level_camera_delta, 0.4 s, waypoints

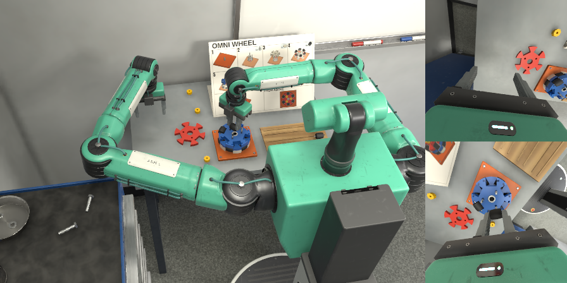R 87 1225 1123, 0 100 0, 76 0 -65, 27. L -216 1206 1164, 0 100 -1, 99 0 17, 85. Base. Camera 1362, 1 76 65, 100 -1 0

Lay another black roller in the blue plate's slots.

R467541490501520500486 L500500500500501500500 B500500500
